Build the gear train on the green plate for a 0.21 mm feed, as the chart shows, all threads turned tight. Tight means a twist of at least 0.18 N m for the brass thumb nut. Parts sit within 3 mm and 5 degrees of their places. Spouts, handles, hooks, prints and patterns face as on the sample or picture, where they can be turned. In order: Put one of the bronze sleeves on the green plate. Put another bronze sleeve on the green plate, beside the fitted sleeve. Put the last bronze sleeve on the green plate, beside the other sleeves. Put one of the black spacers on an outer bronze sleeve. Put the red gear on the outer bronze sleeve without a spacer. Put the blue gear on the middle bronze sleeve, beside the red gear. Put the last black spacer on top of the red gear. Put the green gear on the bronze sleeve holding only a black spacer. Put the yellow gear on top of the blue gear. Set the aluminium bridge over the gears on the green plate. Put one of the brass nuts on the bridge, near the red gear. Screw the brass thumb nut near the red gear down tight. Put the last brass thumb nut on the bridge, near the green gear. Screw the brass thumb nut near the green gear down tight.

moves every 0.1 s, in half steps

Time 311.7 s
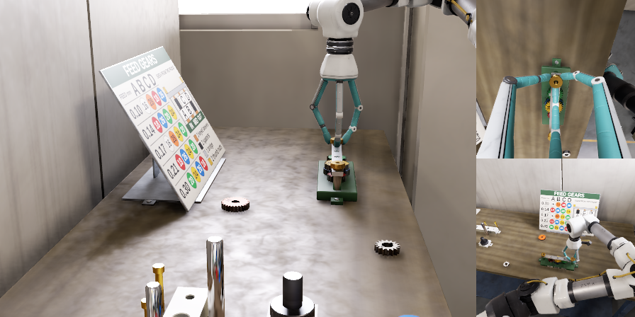C516 R558591591500600500582500442022t500483698i516509699m485509699e633504639

Ri458476477
R503498499500502500500
R503498499500506500500
R503498499500514500500
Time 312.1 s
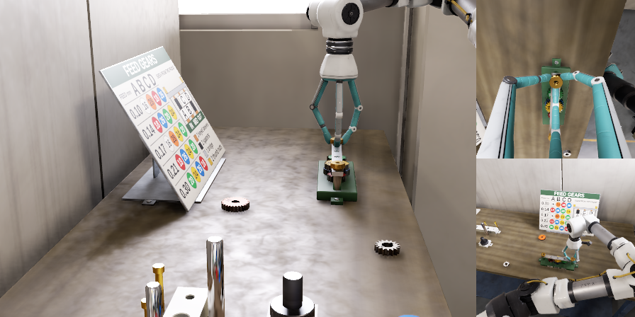C516 R558591591500600499581500441021t500484698i516508699m485509699e633504639

R504498498503522499500
R504498498503528499500
R504498498502530501500t500531487i458478477m541474476
R503498499500522500500
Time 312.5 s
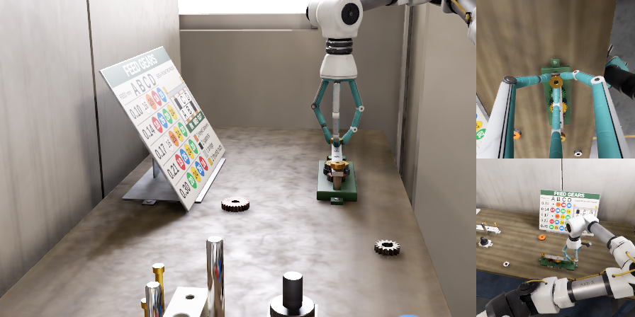C516 R558591591500600500572500431021t500484698i517507699m486510699e633502638

Ri456480477m540473477
hold
hold
R503498499500508500500
